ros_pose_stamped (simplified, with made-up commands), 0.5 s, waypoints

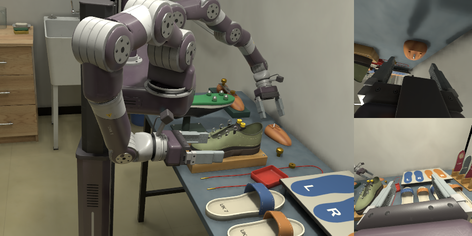R 172 -322 1080, 97 23 -7, 23 -97 8, 94. L 554 315 883, 26 -60 -76, 91 41 0, 94. Base. Camera -2 -1139 1563, 9 89 -44, 99 -5 10
right_pose: {position: {x: 0.1717, y: -0.3224, z: 1.0803}, orientation: {x: -0.723, y: -0.111, z: -0.680, w: 0.051}}
right_gripper: {position: 0.0940}
left_pose: {position: {x: 0.5540, y: 0.3149, z: 0.8830}, orientation: {x: 0.509, y: 0.788, z: -0.191, w: 0.291}}
left_gripper: {position: 0.0940}
base: {forward: 0.0000, left: 0.0000, turn_left: 0.000}

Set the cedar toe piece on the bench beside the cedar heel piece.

right_pose: {position: {x: 0.1721, y: -0.3227, z: 1.0801}, orientation: {x: -0.723, y: -0.111, z: -0.680, w: 0.051}}
left_pose: {position: {x: 0.5730, y: 0.2782, z: 0.8242}, orientation: {x: 0.509, y: 0.788, z: -0.190, w: 0.291}}
base: {forward: -0.0002, left: 0.0001, turn_left: 0.000}
